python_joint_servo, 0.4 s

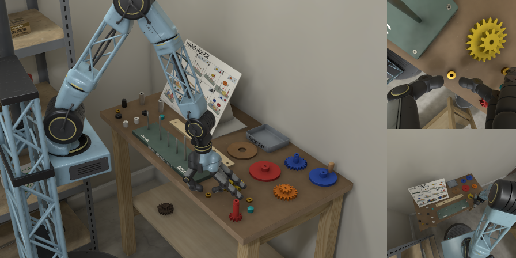R joints 22 27 -14 132 19 17 -10, 467 -287 25, 7 -7 -99, 73 -67 10, 30, tips 0 -28 158, 30 123 158, 0 26 160, -30 124 158. Torso joints 496. Base. Camera -333 -1745 1321, 39 76 -53, 89 -46 0
arm.servo_j([0.389, 0.476, -0.245, 2.304, 0.336, 0.290, -0.181])
arm.gripper.move(0.030)
arm.move_thumb(0.000, -0.028, 0.158)
arm.move_index(0.030, 0.123, 0.158)
arm.move_middle(0.000, 0.026, 0.160)
arm.move_ring(-0.030, 0.124, 0.158)
torso.move(0.496)
base.move(0.000, 0.000, 0.000)

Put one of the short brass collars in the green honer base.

arm.servo_j([0.392, 0.489, -0.236, 2.299, 0.341, 0.280, -0.182])
arm.move_index(0.030, 0.126, 0.156)
arm.move_ring(-0.030, 0.126, 0.156)
